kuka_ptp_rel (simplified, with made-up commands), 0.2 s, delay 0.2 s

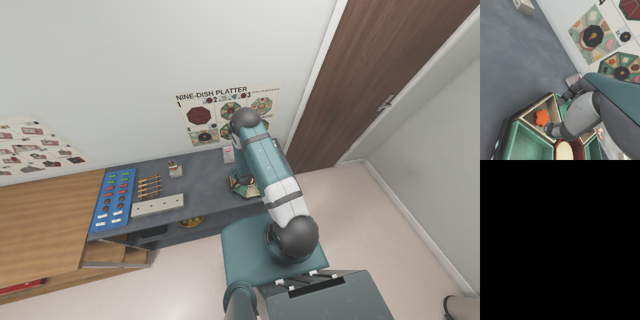R joints -11 66 122 -45 -11, 480 93 71, 4 -11 -99, 94 34 0, 25, tips 15 20 124, 15 75 126, 6 44 73. Torso joints 865. Base. Camera 9 159 985, 55 -11 -83, -20 -98 0

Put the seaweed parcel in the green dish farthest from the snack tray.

PTP_REL {A1 0.91, A2 -0.07, A3 -0.68, A4 0.59, A5 0.76}
GRIP(28.3)
SET_thumb({thumb_x -0.3, thumb_y -4.6, thumb_z 1.0})
SET_index({index_x 0.0, index_y 3.2, index_z 0.0})
